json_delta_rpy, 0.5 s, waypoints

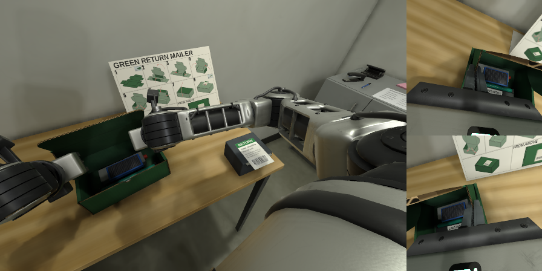R 476 -125 1004, 73 -5 -69, -10 -99 -4, 2. L 485 93 1005, 73 -1 -69, 1 -100 4, 2. Base. Head -36 45. Camera 106 -48 1351, 57 -42 -71, -59 -81 0

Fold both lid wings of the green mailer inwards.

{"right": {"position": {"x": -14.9, "y": -0.3, "z": -25.4}, "rotation": {"roll": -1.4, "pitch": -13.2, "yaw": 1.1}, "grip": 0.00}, "left": {"position": {"x": -15.4, "y": 1.8, "z": -25.5}, "rotation": {"roll": 0.2, "pitch": -12.9, "yaw": -0.9}, "grip": 0.00}, "base": {"forward": 0.1, "left": 0.0, "turn_left": 0.0}}
